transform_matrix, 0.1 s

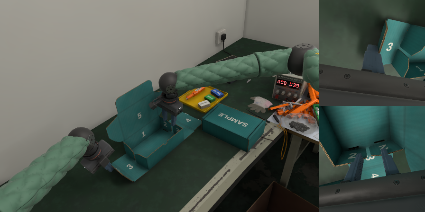R 846 -212 830, 12 1 -99, 99 11 12, 39. L 823 124 810, 3 -30 -95, 9 -95 31, 0. Base. Camera 158 338 1557, 65 -48 -59, -65 -76 -10
right matrix: -0.106 0.987 0.117 0.846 0.994 0.106 0.007 -0.212 -0.005 0.117 -0.993 0.830; gripper: 0.039
left matrix: 0.996 0.088 0.029 0.823 0.093 -0.948 -0.305 0.124 0.001 0.306 -0.952 0.810; gripper: 0.000
base: 0.000 0.000 0.000

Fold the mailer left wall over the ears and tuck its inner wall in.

right matrix: -0.106 0.989 0.108 0.843 0.994 0.106 0.010 -0.212 -0.002 0.108 -0.994 0.823; gripper: 0.040
left matrix: 0.996 0.088 0.032 0.824 0.093 -0.939 -0.331 0.113 0.001 0.332 -0.943 0.803
